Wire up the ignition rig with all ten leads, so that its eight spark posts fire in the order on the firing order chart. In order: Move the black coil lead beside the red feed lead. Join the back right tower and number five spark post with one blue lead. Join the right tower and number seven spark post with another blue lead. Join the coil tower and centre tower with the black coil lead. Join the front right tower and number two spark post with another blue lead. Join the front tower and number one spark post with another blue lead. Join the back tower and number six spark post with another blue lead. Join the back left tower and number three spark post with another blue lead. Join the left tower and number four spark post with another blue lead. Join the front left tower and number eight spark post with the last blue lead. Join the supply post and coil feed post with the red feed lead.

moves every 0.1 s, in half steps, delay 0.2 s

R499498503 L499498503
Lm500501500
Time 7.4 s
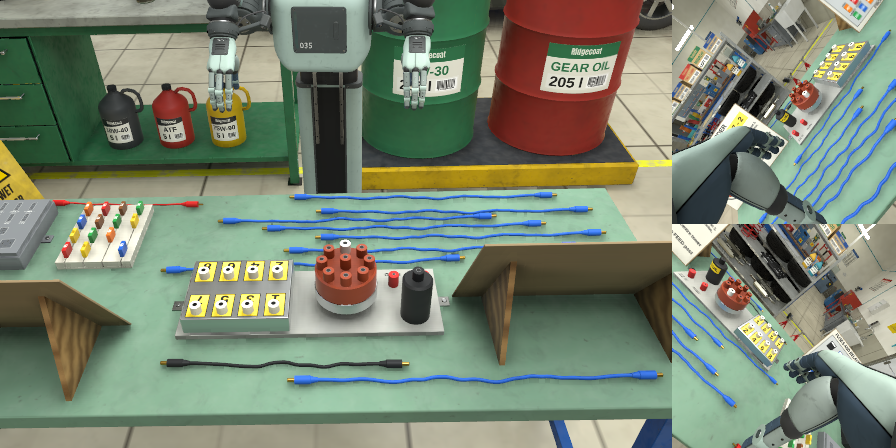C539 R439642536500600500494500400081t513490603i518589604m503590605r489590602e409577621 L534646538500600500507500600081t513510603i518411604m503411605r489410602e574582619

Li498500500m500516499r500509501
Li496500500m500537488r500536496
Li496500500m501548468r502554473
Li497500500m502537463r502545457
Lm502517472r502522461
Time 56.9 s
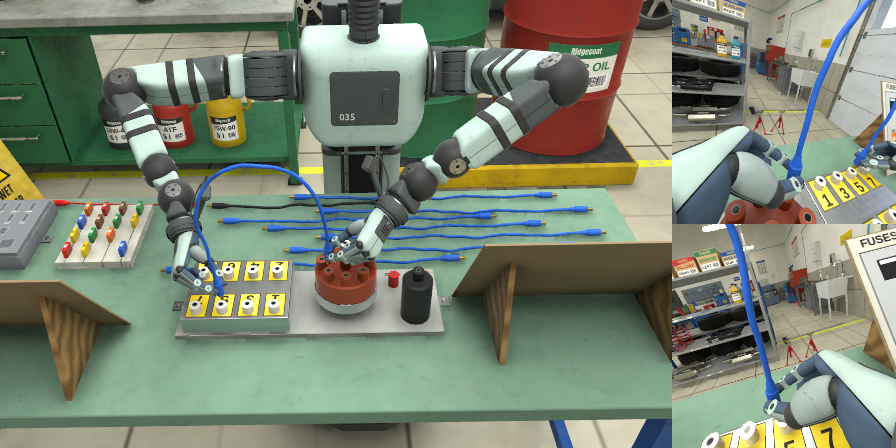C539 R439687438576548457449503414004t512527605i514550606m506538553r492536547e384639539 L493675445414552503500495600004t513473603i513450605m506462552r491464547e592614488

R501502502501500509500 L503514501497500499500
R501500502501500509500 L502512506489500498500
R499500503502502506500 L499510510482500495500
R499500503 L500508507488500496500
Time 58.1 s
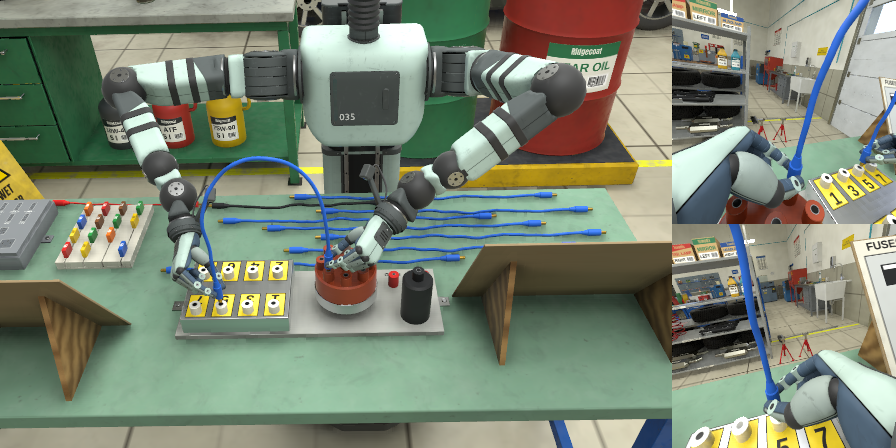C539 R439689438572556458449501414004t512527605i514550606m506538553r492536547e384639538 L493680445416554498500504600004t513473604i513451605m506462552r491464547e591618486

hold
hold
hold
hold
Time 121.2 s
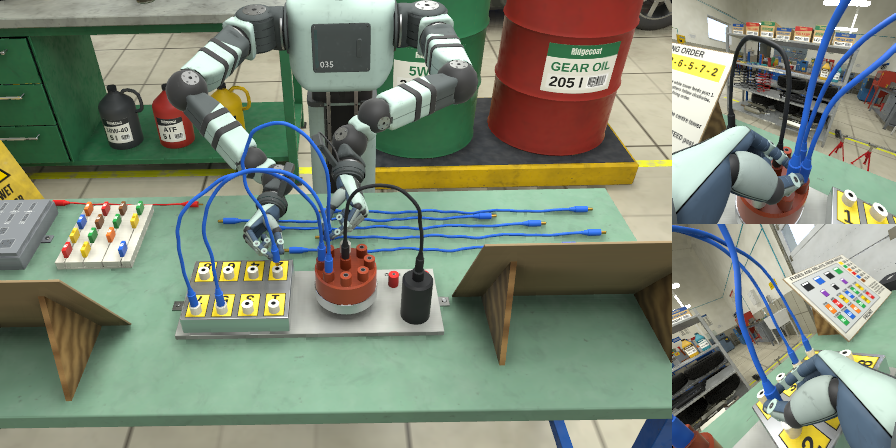C539 R463688462549523416414500450004t513527605i513550606m505538553r491536547e412648554 L492678462441553439428500570002t514470604i513449605m506462553r491464547e559643547

R503512501504500507500 L501514502501500502500
R506508501507500510500 L502512503
R504506502507500507500 L502512503
Rt500513495i502487495
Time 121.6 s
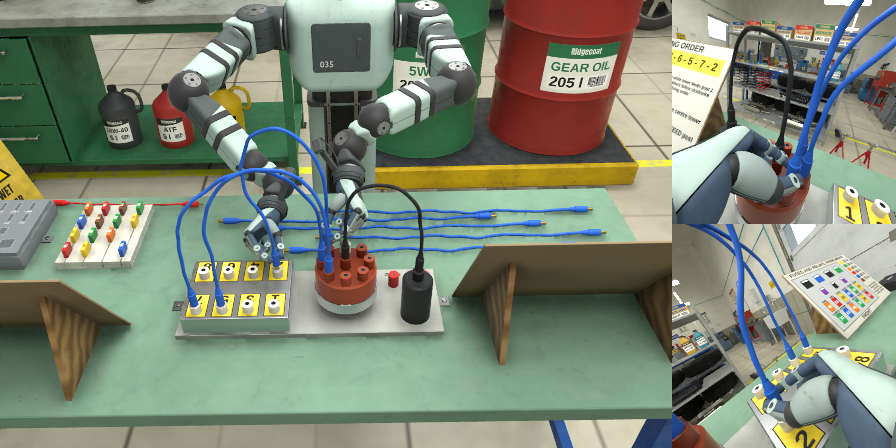C539 R463691462548526416414499450004t513527605i513550606m505538553r491536547e413649554 L492680462441553439428499569002t513470604i513449605m506462553r491464547e559644547

Rt500515494i502485494
Rt500517494i503482493
Rt501519493i504480492
Rt501520492i504479491
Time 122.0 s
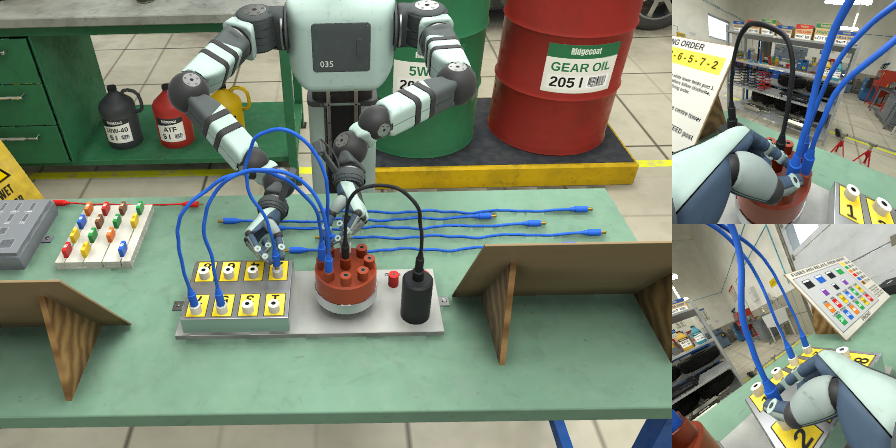C539 R463691462548529417414498450004t514528604i513550606m505538553r491536547e413649554 L492681462441553439428499569002t513470604i513449605m506462553r491464547e559644547

Rt501522491i504478490
Rt501523490i505477489
Rt501523491
hold
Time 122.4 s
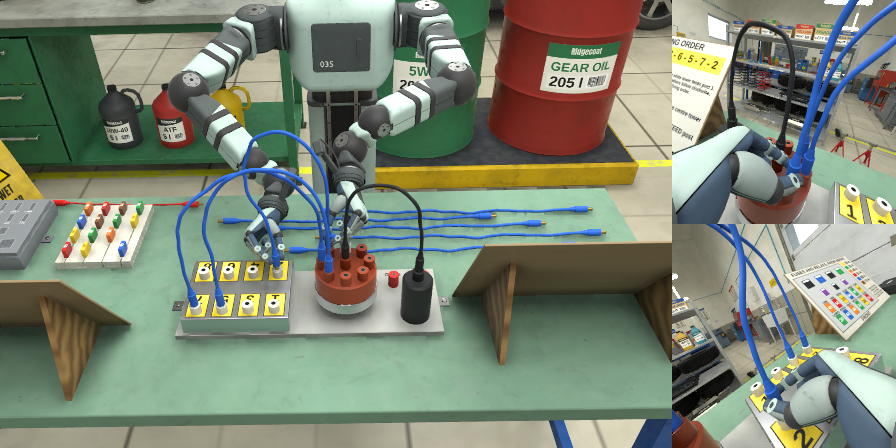C539 R463691462548529417414498450003t514528604i513549606m505538553r491536547e413649554 L492681462441553439428499569002t513470604i513449605m506462553r491464547e559644547

hold
R504502502 L501508504
R506504501 L501516504502500499500
R505512504 L501522504
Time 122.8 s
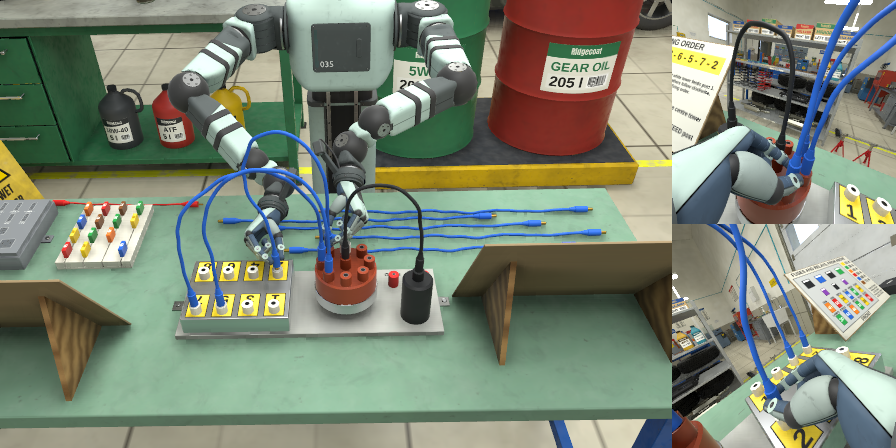C539 R463691462548529417414498450003t513528604i513549606m505538553r491536547e413649554 L492681462441553439428499569002t513470604i513449605m506462553r491464547e559644547

R503522505501498502500 L500528507503502498500
R504530507504498502500 L500532507
R504536507 L499534506505502497500
R504534507
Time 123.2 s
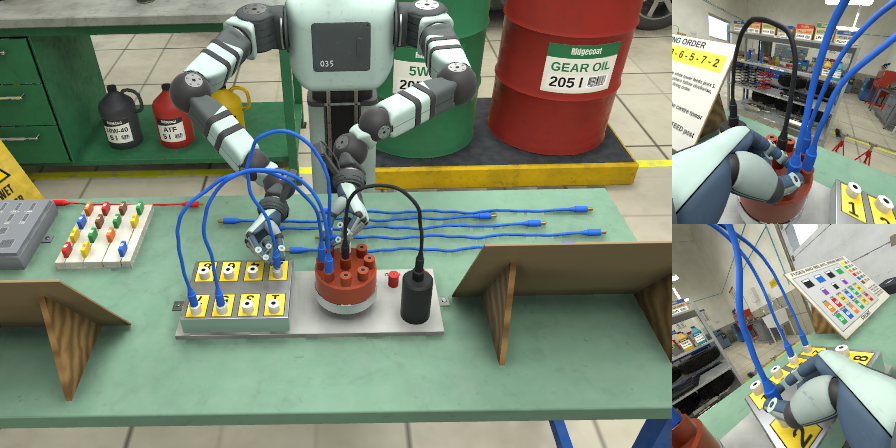C539 R463692462548528417414498450003t515529604i513550606m505538553r491536547e414650554 L492683462441553439428499569002t515470604i514449605m506462553r491464547e559645547

L498528504t500480491i503521491
R506530506 L498528504
hold
hold
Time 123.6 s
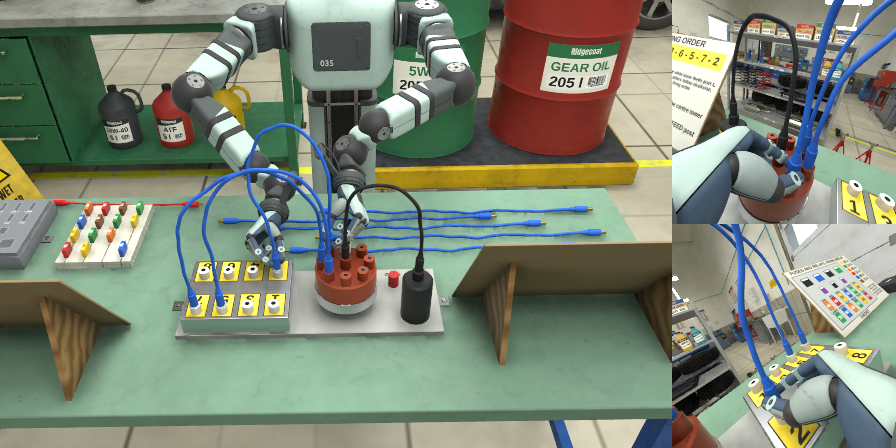C539 R463694462547528417413498450003t517529604i513550606m505538553r491536547e414650553 L492683462441553439428500569001t516469604i513448605m506462553r491464547e559645547

hold
hold
hold
hold
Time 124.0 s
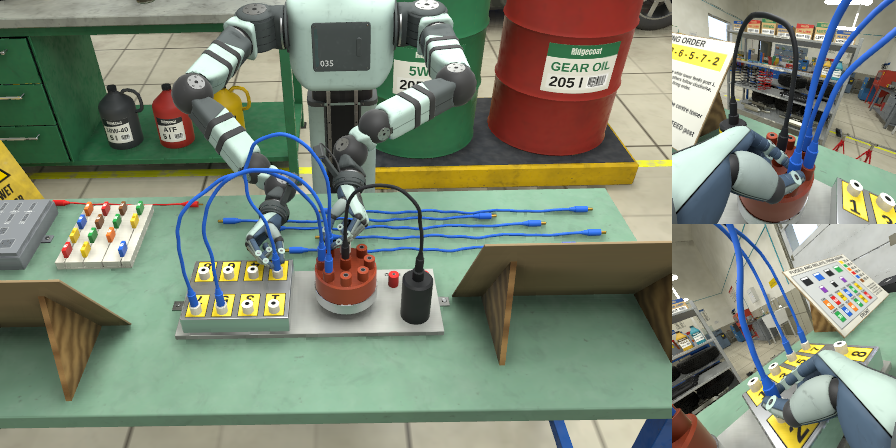C539 R463694462547528417413498450003t517529605i513550606m505538553r491536547e414650553 L492683462441553439428500569001t517469604i513448605m506462552r491464547e559645547

hold
R506522508
hold
hold
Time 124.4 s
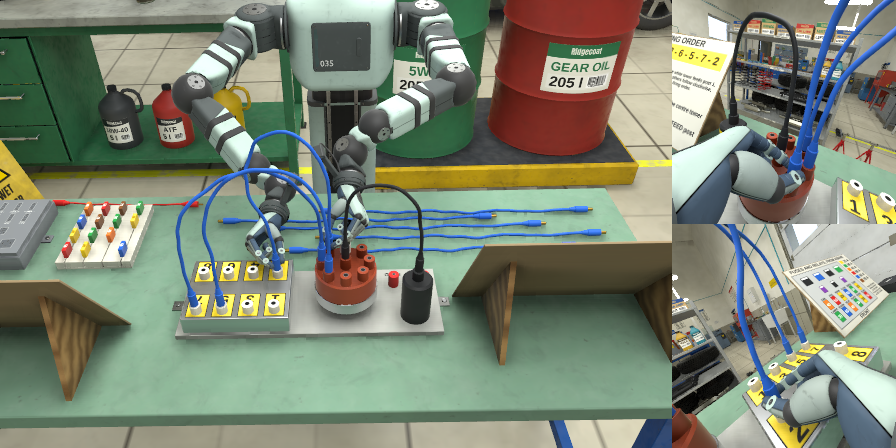C539 R463694462547528417413498450003t517529604i513550606m505538553r491536547e414650553 L492683462441553439428500569001t517469604i513448605m506462552r491464547e559645547

R504518507t499517494i504481493 L499522506t498485494i502516494
R503514505t499506498i501493498 L498516504t499495498i500506498
R502504503t499500500i497500500 L499510503t500501500i500499500
R503490501t497500500i491501499 L501500504
R500490500t498499500i497500499 L499494503t499501500
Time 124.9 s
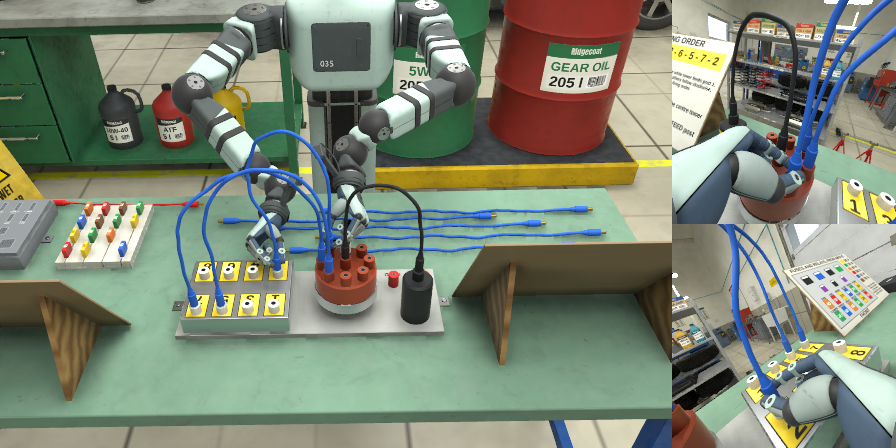C539 R463695462548530417414498450004t519529605i520551607m505538553r491536547e414650554 L492684462441554440428500570002t518470604i513448605m506462552r491464547e559645547

R498490501t499499500i499500499 L501490502t499501500i501500500
Rt500497500i499502500 Lt499503500i500498500
R497492507t499493499i499506499m500499502r500499502 Lt500504500i500496500
R493488514501500502500t498492499m500500504r500499504 L503496505
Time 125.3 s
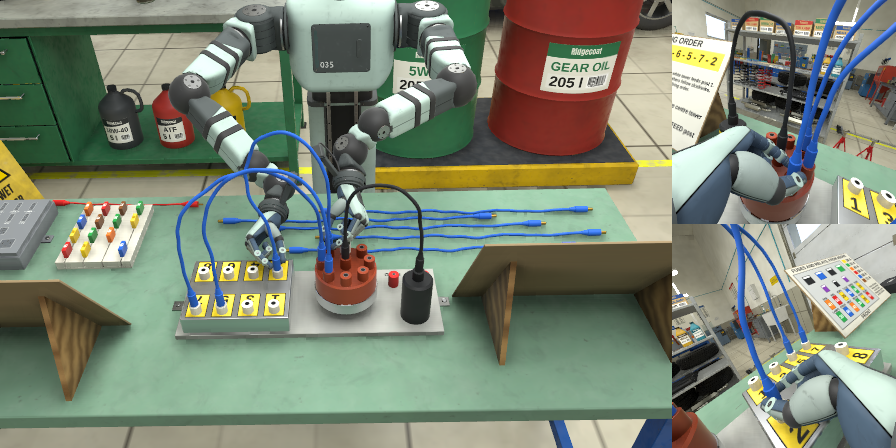C539 R463694462548531418414498449006t516527605i513553606m505538553r491536547e413650554 L492683462441555441429499570005t517472604i513446605m506462552r491464547e559644547

R483484521502498503500t497496500m500499507r500499504 L504494507t499504500m500501503r500501503
R464472522503496508500i500501500r500499505 L509490511t497504500m500501506r500502505
R448464520506492516500t498501500m500501503r500499504 L517486518m500501507r500502506
R447464518508486523500m500500502r500499504 L532484522502502496500t497502500i499500500m500501506r500501505
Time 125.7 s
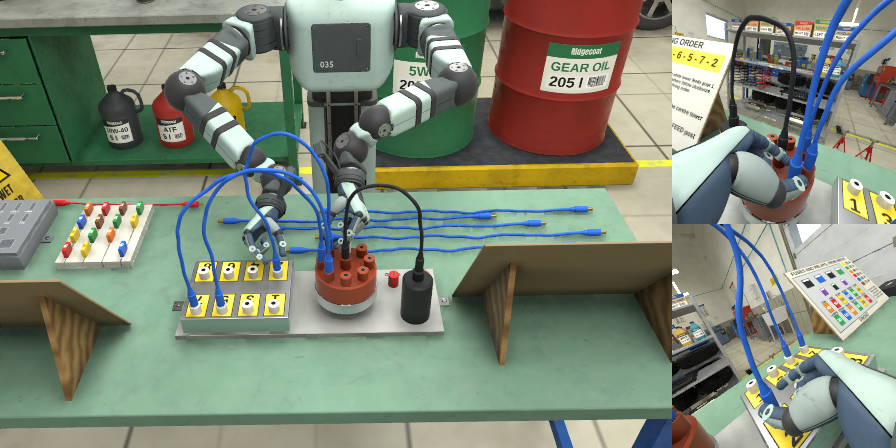C539 R460691465548532419415497448015t514520604i513558605m505537558r491535551e407646557 L493682463441555441429499570011t517476604i513442605m506463554r492464549e561644547

R457468519512482528500m500500502 L547482524503506491500m500500504
R478476517514482532500m500500502 L564480525506510484500r500500502
R499484520514482532500m500500502 L576484524507514478500
R509490521514482532500 L581488525507514478500m499500501e567480521
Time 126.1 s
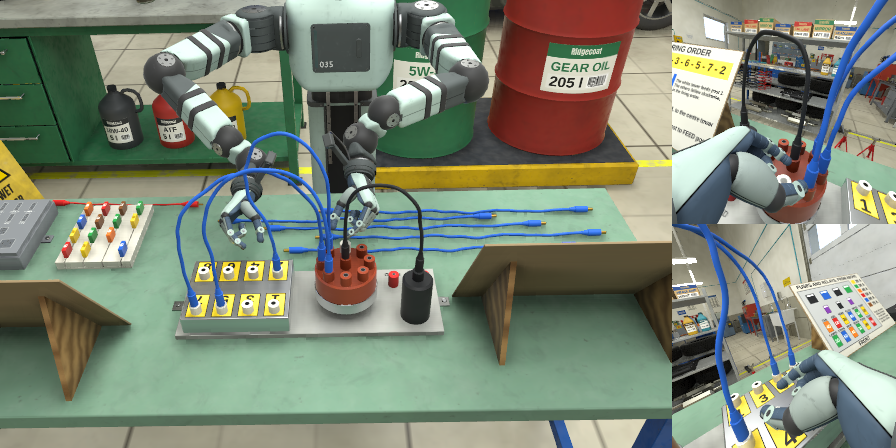C539 R450684469549547427422487439014t513521604i513558605m505537561r491534555e397638563 L500679467442559444431501572013t513479604i513442605m506464561r492466554e570641549

R512490521511482531500 L580492526509514477500e560482525
R512490521511482531500 L575500530511514476500e554486527
R510492522514482532500 L573510533511516476500
R510492522514482532500 L572518536511516476500
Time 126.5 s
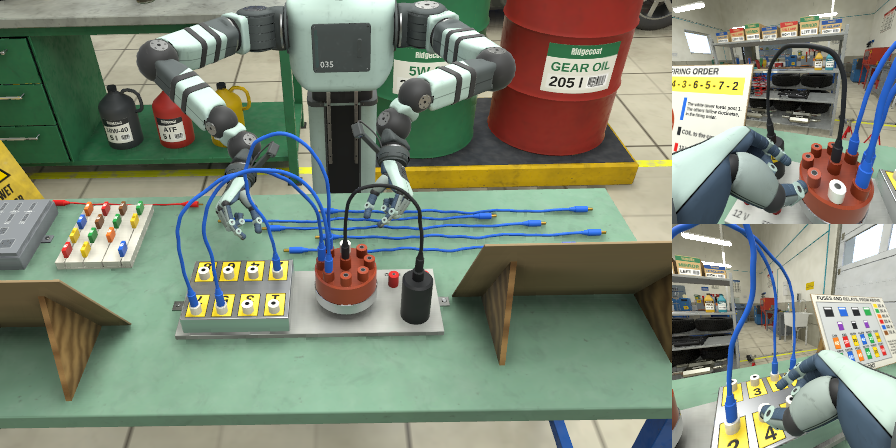C539 R451683473546562437433478429014t513521604i513558605m505537562r491534555e396634564 L516677472447570452438507578013t513479604i512442605m505464562r492466555e581637553

R510494522514484532500e511480495 L572522536511514476500
R508496523514484532500e511484495 L570522537511514476500
R506502527514486532500e514480496 L568524537511514476500
R499510532517488532500 L569524538511514476500
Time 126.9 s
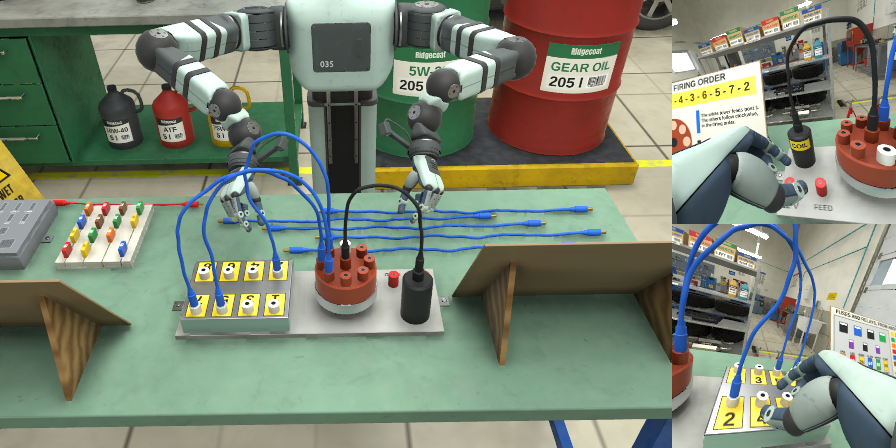C539 R453682478537578450449472419014t513521604i513558605m505537562r491534555e397628564 L532681479456582463449511585013t513479604i512442605m505464562r492466555e593635560

R495518537517490532500 L570524537511514476500
R494520538517490532500 L569522536511514476500
R494522538518490534500 L568524537509514475500
R494524538518490534500 L568524537509514475500
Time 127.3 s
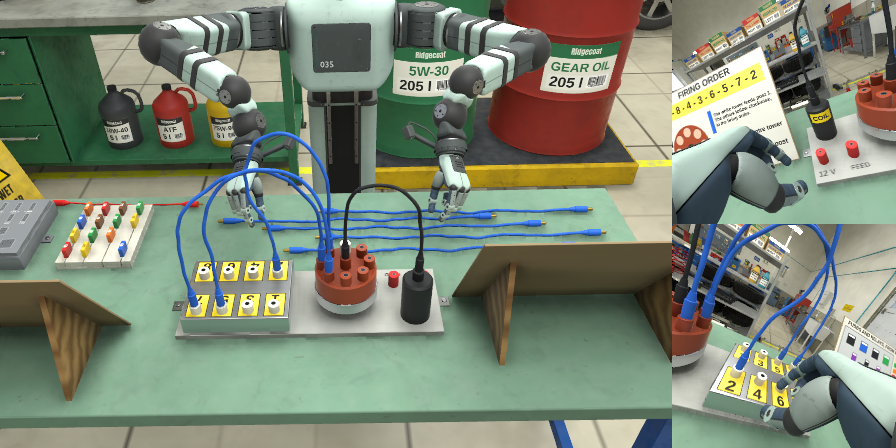C539 R452685486519592465466472410014t513521604i513558605m505537562r491534555e401623562 L549687488470592475462512592013t513479604i512442605m505464562r492466555e604634570

R494524538517492532500 L569524536511514476500
R492522539517492532500 L568524537511514476500e526508536
R494522538518490534500 L568522537511514476500e524514537
R494524538518490534500 L569524538511514476500e523508535
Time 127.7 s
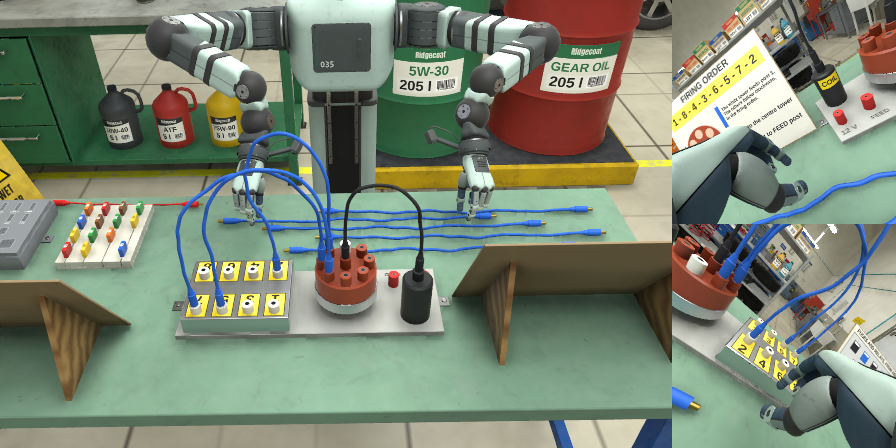C539 R451690493500597476477477405014t513521604i513558605m505537562r491534555e406620560 L563692495484597484473511596013t513479604i512442605m505464562r492466555e610633576

R494526538517492532500e554480481 L568524537511514476500
R492526539517492532500e565468483 L566524535511514476500
R491524537517490532500e572466486 L566524538511514476500
R491524537517492532500e570474487 L565524536509514477500
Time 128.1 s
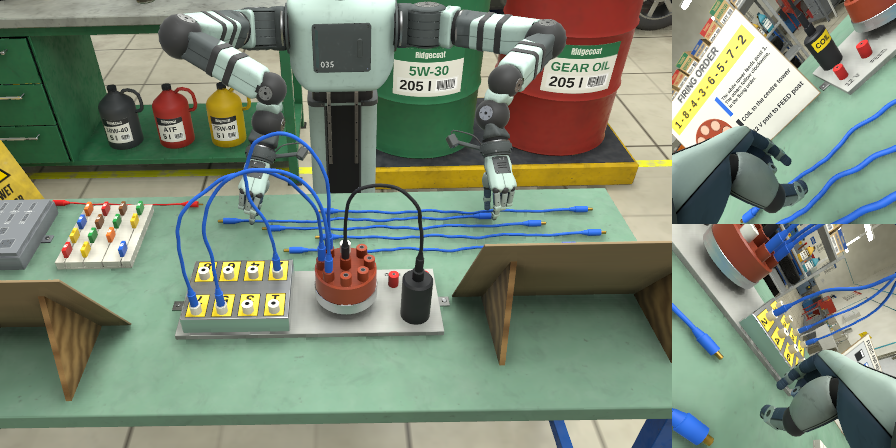C539 R449696502475596490490487401014t513521604i513558605m505537562r491534555e419615555 L581698504502600494487507599013t513479604i512442605m505464562r492466555e616635586

R492522534515492531500e567484489 L558522533508512480500
R494516528512494521500e550492493 L543516524506510484500
R495510518507496514500e536496496 L527510518505506489500
R495506511e521498498 L511502509503502493500
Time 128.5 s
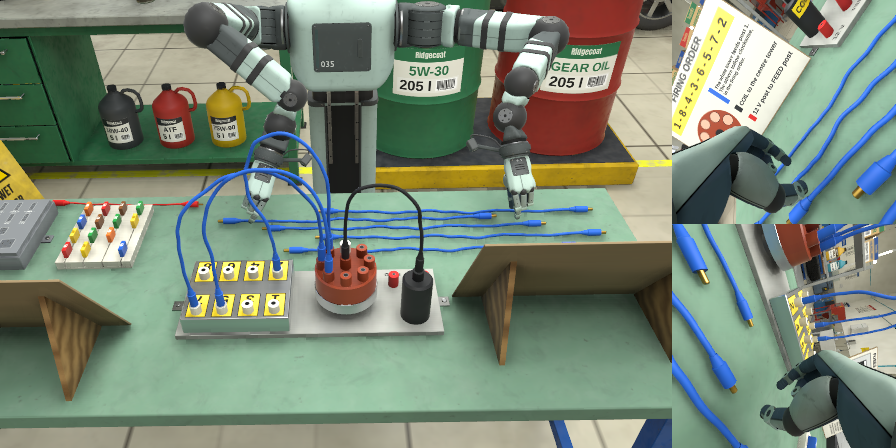C539 R447701510454589499498498400014t513521604i513558605m505537562r491534555e432610553 L595703511517598499497501600013t513479604i512442605m505464562r492466555e620637593

R496502505501500502500 L502500503
L498498501
hold
hold
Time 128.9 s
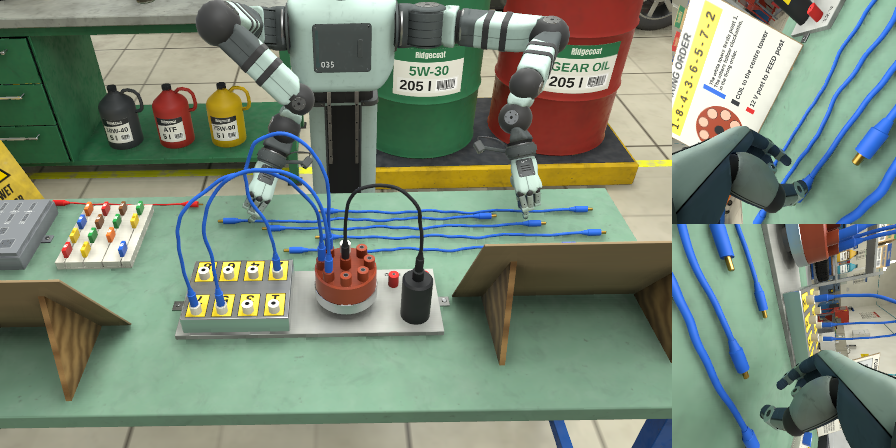C539 R446702512450587500499500400014t513521604i513558605m505537562r491534555e435610553 L598704512521598501499500600013t513479604i512442605m505464562r492466555e620637594

hold
R498500501 L496498501
R497502502 L494498502
hold
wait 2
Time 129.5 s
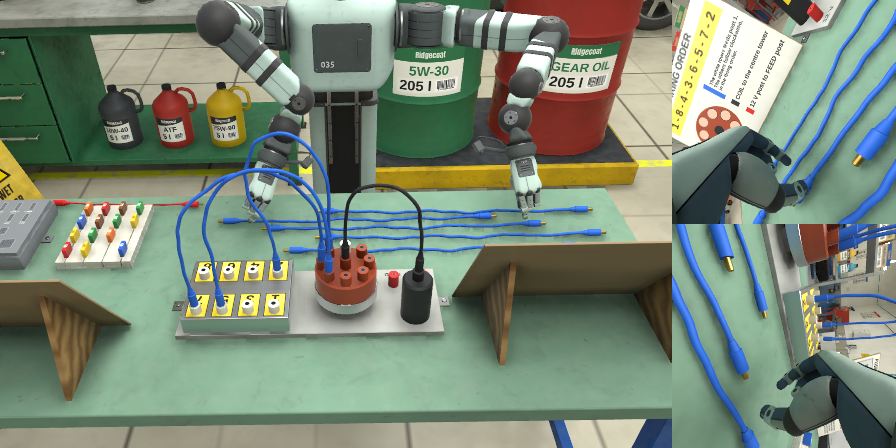C539 R446703511450587500499500400014t513521604i513558605m505537562r491534555e434610553 L598704512521598501499500600013t513479604i512442605m505464562r492466555e620637594

B503503500
B510512499
B519525499
B528535499
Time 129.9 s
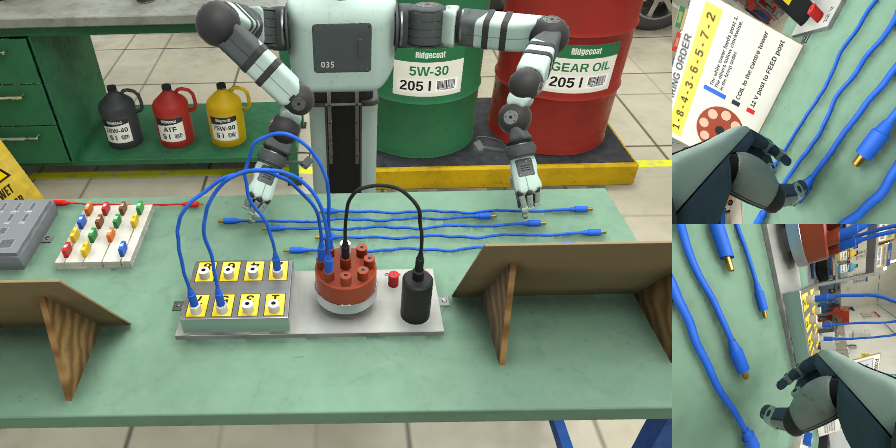C539 R447702510450587500499500400014t513521604i513558605m505537562r491534555e436610551 L599703511522598500499500600013t513479604i512442605m505464562r492466555e622637592

L509506496 B533541499
B532540498
B527534498
B518523499
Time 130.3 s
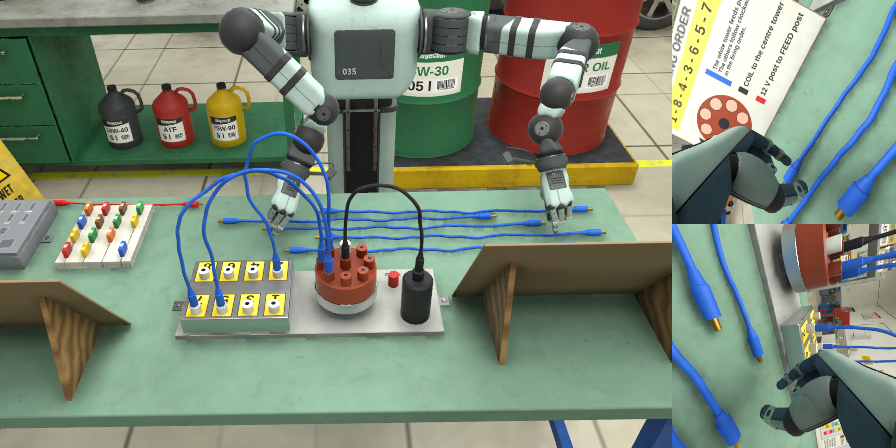C539 R465703496450586501499500400014t513521604i513558605m505537562r491534555e452610538 L616705496521598501500499600013t513479604i512442605m505464562r492466555e638637578

B508510500
hold
R493498504
hold
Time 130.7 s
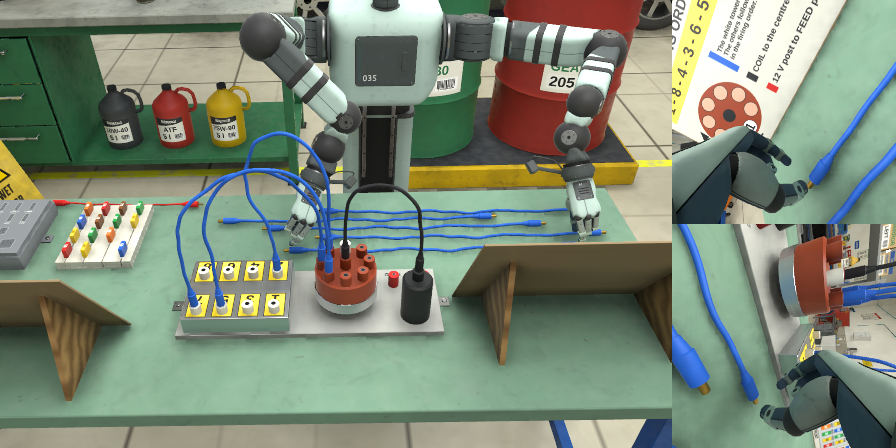C539 R470703492450587501498500400014t513521604i513558605m505537562r491534555e458610534 L622705492521598501500499600013t513479604i512442605m505464562r492466555e644637573

hold
hold
hold
hold
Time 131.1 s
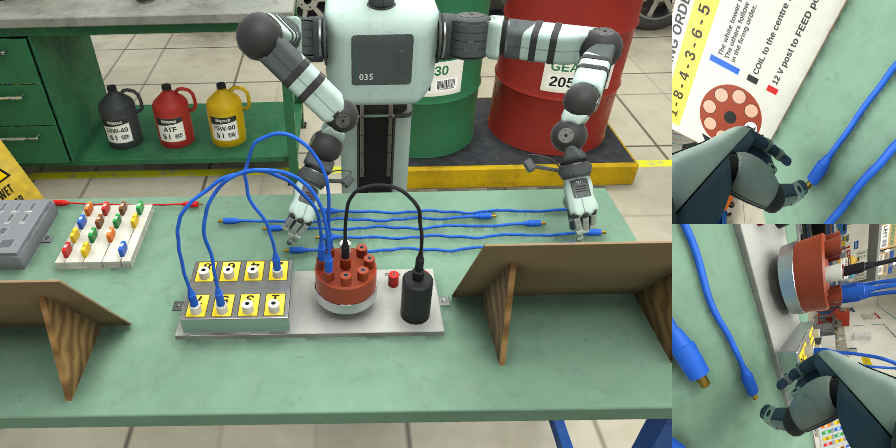C539 R470703492450587501499500400014t513521604i513558605m505537562r491534555e458610534 L621704492521598501500500600013t513479604i512442605m505464562r492466555e644637574

hold
hold
R503492501 L503492501
R504486499e513484506 L506486501
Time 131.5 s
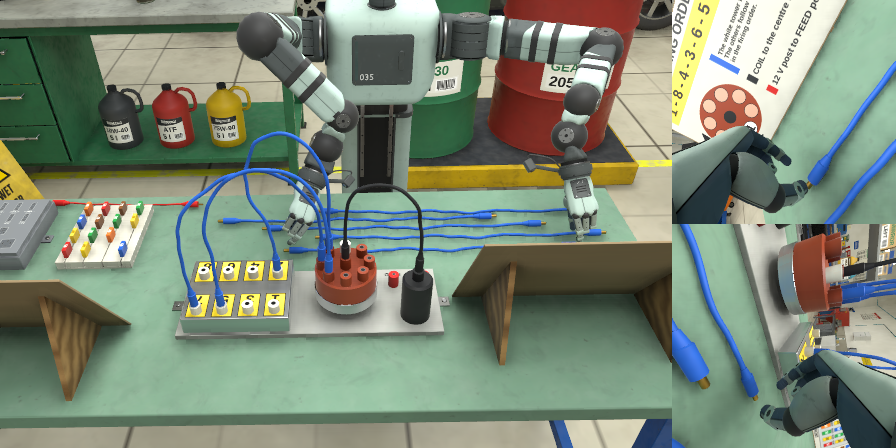C539 R469702492450587501499500400014t513521604i513558605m505537562r491534555e458610534 L621704492521598500500500600013t513479604i512442605m505464562r492466555e644637574

R506488498e518484505 L506486501
R506496498e516492502 L504494502
R502508499e512502497 L504504502
R500514500 L501512502
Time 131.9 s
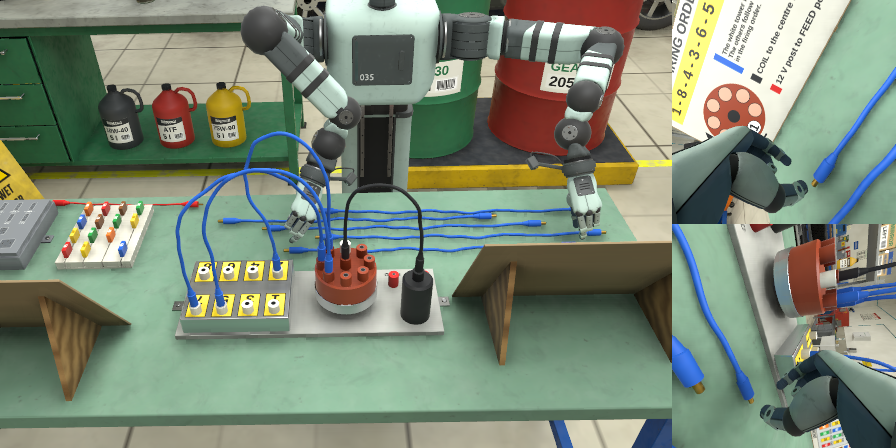C539 R471701492450587501499500400014t513521604i513558605m505537562r491534555e461607535 L622702492521598500500500600013t513479604i512442605m505464562r492466555e644636574

hold
hold
L497498502
hold
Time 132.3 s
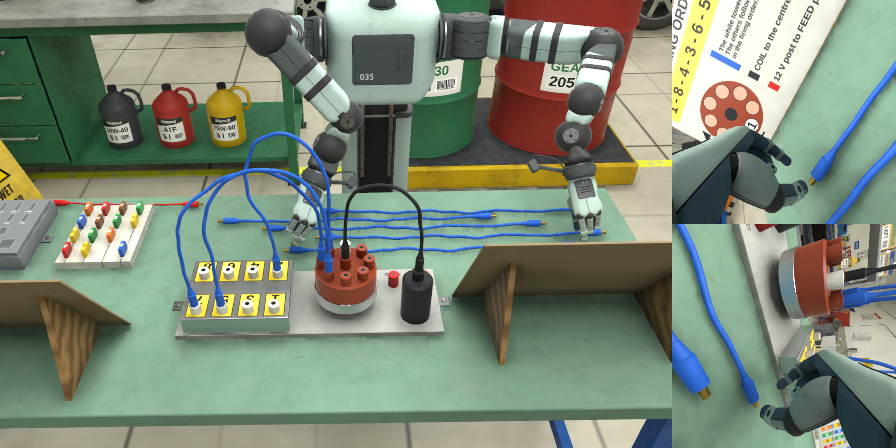C539 R471703491450587501499500400014t513521604i513558605m505537562r491534555e462608534 L623704492521598501500499600013t513479604i512442605m505464562r492466555e644637574

hold
hold
R499510503500498500500 L492506503
R501520502 L484516506
R501526502 L480524506502498499500
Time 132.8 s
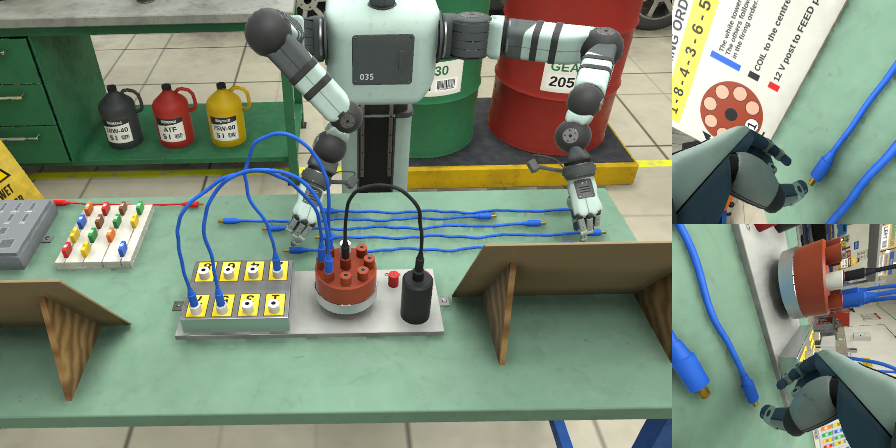C539 R471703492450587501499500400014t513521604i513558605m505537562r491534555e462609534 L623704492521598500500500600013t513479604i512442605m505464562r492466555e644637574

R504528502502498499500 L480526506
R502524503 L486524504
R499518503 L495518503
R498512501 L498512504
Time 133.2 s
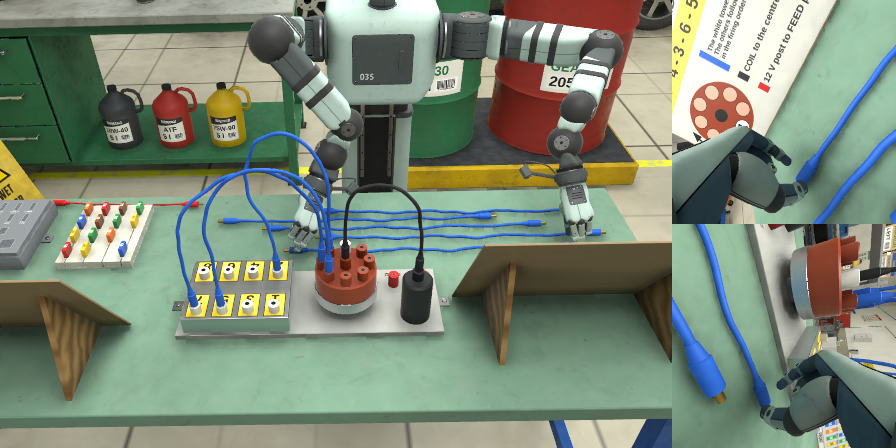C539 R472709491450587501500501400014t513521604i513558605m505537562r491534555e464613532 L619710493522598502499499600013t513479604i512442605m505464562r492466555e643638572

R498508501 L497510502
hold
R498502504 L498500501
hold
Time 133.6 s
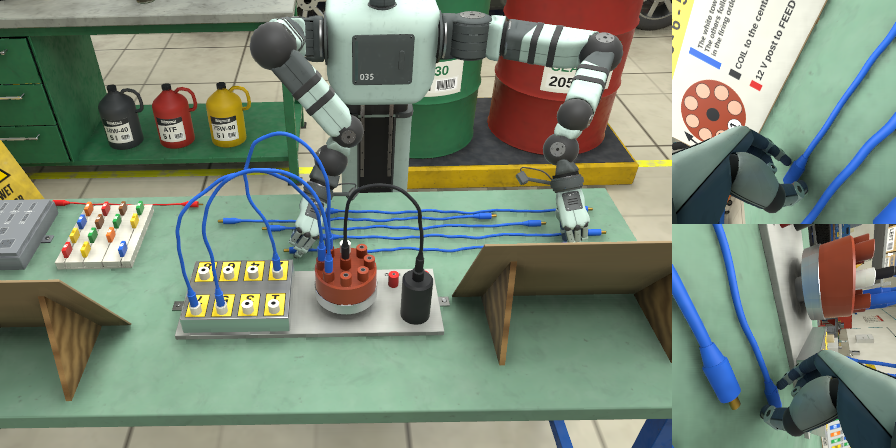C539 R472711491450587501500501400014t513521604i513558605m505537562r491534555e464614531 L619713493522598501499499600013t513479604i512442605m505464562r492466555e643639571

Rt500502500i500497500 Lt499498500i500503500
Rt500504500i500496500 Lt499497500i500504500
Ri500496500 Li500504500
Rt500504500i500496500 Lt500497500i500505500
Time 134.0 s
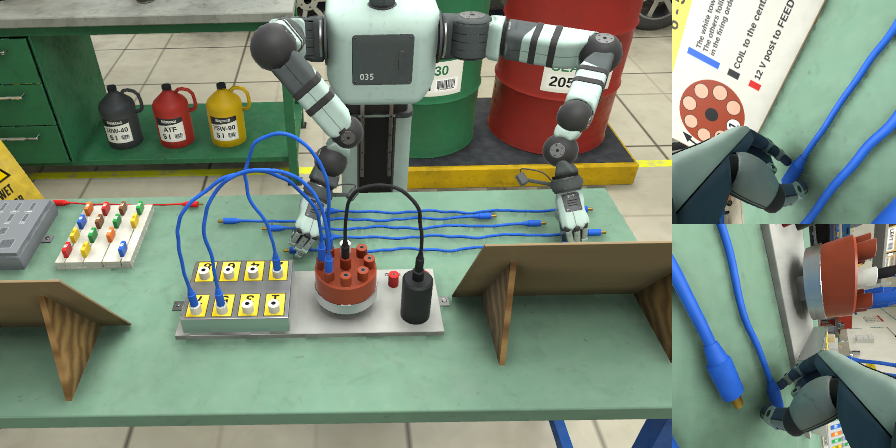C539 R472711492450587501500501400014t513521604i513558605m505537562r491534555e464615531 L619713493522598501499499600013t513479604i513442605m505464562r492466555e643639571

Rt500503500i500495500 Li500505500
Rt500503500 Lt500497501
Rt500503500i501495500 Li501505500
Rt499500500i500499500 Lt500497500i501505500
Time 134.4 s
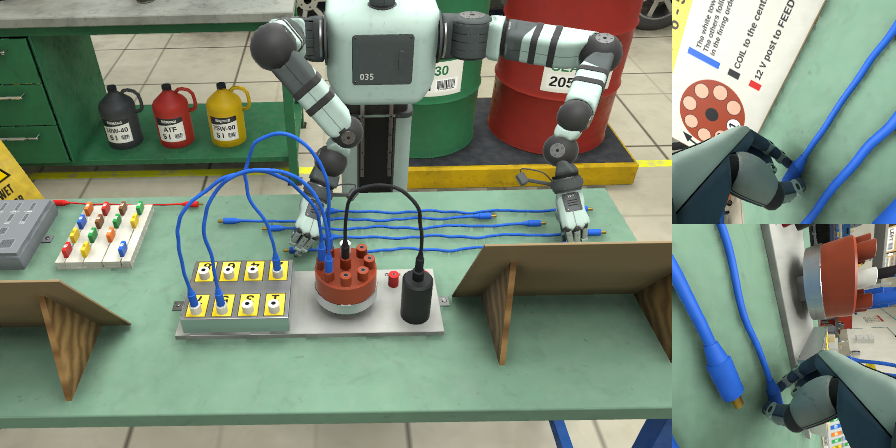C539 R472711492450587501500501400007t513526604i513553605m505537562r491534555e464615531 L619713493522598501499499600007t513475604i513447605m505464562r492466555e643639571

Rt500507498i501491497m500500499r500500499 Lt500499500i500502500
R498500501t501515494i503483493m500500497r500500498 Lt501490497i501509497m500500499r500500499
Rt502522491i504478490 Lt502482494i503517493m500500497r500500498
Rt502518493i503483493m500500497r500500498 Lt502477491i504522490
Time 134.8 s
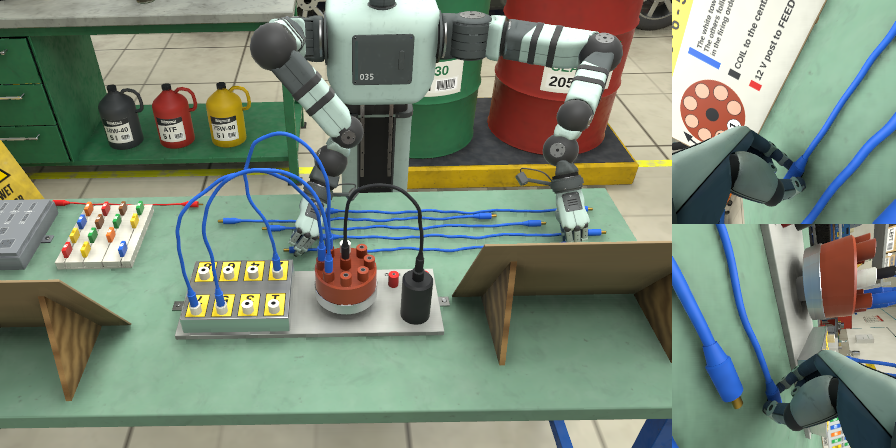C539 R472711492450587501500501400005t513526604i513551606m505537562r491534555e464614531 L619713493522598501499499600005t513474605i513450606m505464562r492466555e643639571

Rt501510497i501490496m500500497r500500498 Li504521490r500500498
Rt501508498i501492497r500500498 Lt503477491i504522490m500500497r500500498
Rm500500497r500500498 Lr500500498
Rr500500498 Lr500500498
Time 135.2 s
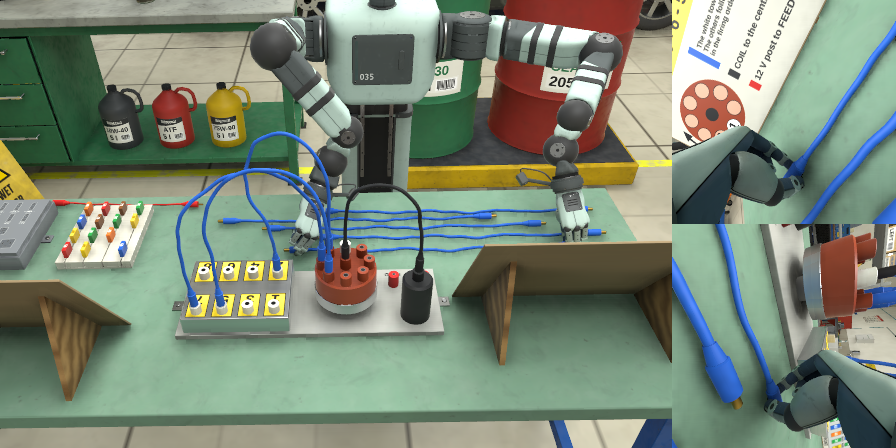C539 R472711492450587501500501400003t513528604i513550605m505537558r491534552e464615531 L619713493522598501499499600002t512472604i514451605m505464559r492466553e643639571

Rm500500498r500500498 Lm501500497r500500498
R499494503499500498500m500500498r500501498 L498492501499500503500
R499482503498500494500 L498482501499500506500r500500498
R498468501498500487500 L497468502498500511500m500500498r500499498
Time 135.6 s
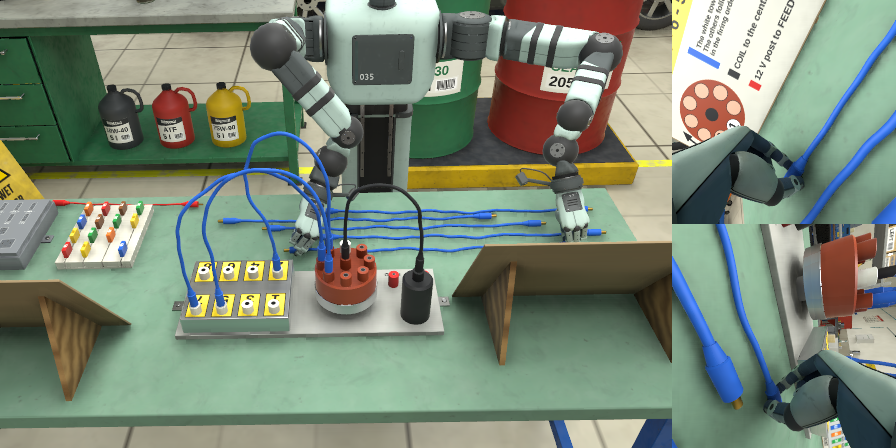C539 R472711492450587501500501400004t513527604i513550605m506537556r491534550e464615531 L619713493522598501499499600002t512472604i513451605m505463557r492466551e643639571

R498458501498500479500t502509497m500501498r500501498 L492456503499500520500t502484494i503515493
R496458501498500472500 L487456502497498528500t502489497i502510497m500499498r500499498
R492468498498500468500 L483466499495498532500
R487480494497500463500e400500533 L474480498494498535500r500499499
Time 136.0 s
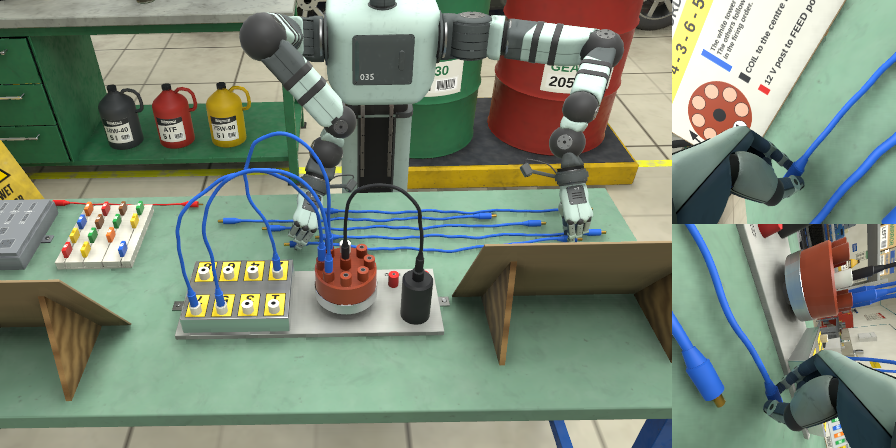C539 R473706491458591499500500400004t513527604i513550605m506537554r491535549e458609534 L618707493513599501499499600003t512472604i513451605m506463554r492465548e644637575

R482488491496500462500e395516536 L465490497495498537500i501511496
R478492488496502462500e398524541 L455494497494498538500
R475496488496502462500 L448494494494496538500
R474496486496500462500 L438496493494494538500
